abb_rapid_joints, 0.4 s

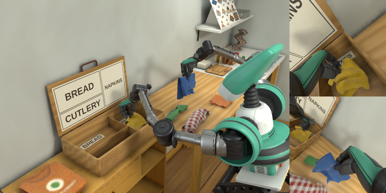R joints 129 58 -78 110 82 -91 51, 535 -199 1064, 2 0 -100, 100 1 2, 0, tips 14 39 124, 19 54 126, 2 49 126, -12 47 122, -28 48 109. L joints 96 15 -64 57 50 -77 35, 739 81 866, -7 0 -100, -100 3 7, 0, tips 12 -39 124, 19 -53 125, 4 -55 127, -13 -47 121, -28 -49 109. Torso joints 134. Base. Camera -155 1133 1712, 53 -71 -46, -80 -60 0
T_ROB_R: MoveAbsJ [128.9,58.2,-78.2,110.4,82.4,-91.1,50.8], vmax, fine, tool0;
T_ROB_R: g_MoveTo 0.0;
T_ROB_R: Set_thumb [14.2,39.4,124.4];
T_ROB_R: Set_index [18.7,54.0,126.1];
T_ROB_R: Set_middle [1.5,49.4,126.5];
T_ROB_R: Set_ring [-12.4,46.6,121.8];
T_ROB_R: Set_little [-27.9,48.4,109.4];
T_ROB_L: MoveAbsJ [96.2,14.8,-64.0,56.8,49.6,-76.7,35.4], vmax, fine, tool0;
T_ROB_L: g_MoveTo 0.0;
T_ROB_L: Set_thumb [12.1,-38.9,124.3];
T_ROB_L: Set_index [19.3,-53.3,125.5];
T_ROB_L: Set_middle [4.4,-54.6,126.7];
T_ROB_L: Set_ring [-13.0,-47.3,121.3];
T_ROB_L: Set_little [-28.0,-49.3,109.5];
Set_torso [133.9];
Set_base [0.0,0.0,0.0];

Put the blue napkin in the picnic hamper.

T_ROB_R: Set_thumb [18.9,69.4,110.1];
T_ROB_R: Set_index [19.6,35.7,117.9];
T_ROB_R: Set_middle [4.4,39.0,120.6];
T_ROB_R: Set_ring [-12.4,46.5,121.8];
T_ROB_R: Set_little [-27.8,48.4,109.4];
T_ROB_L: MoveAbsJ [94.1,14.8,-64.7,56.4,46.6,-71.5,36.6], vmax, fine, tool0;
T_ROB_L: Set_thumb [18.5,-68.3,110.7];
T_ROB_L: Set_index [20.1,-37.8,118.9];
T_ROB_L: Set_middle [4.7,-44.3,121.1];
T_ROB_L: Set_ring [-13.0,-47.0,121.2];
Set_base [0.0,0.1,0.0];
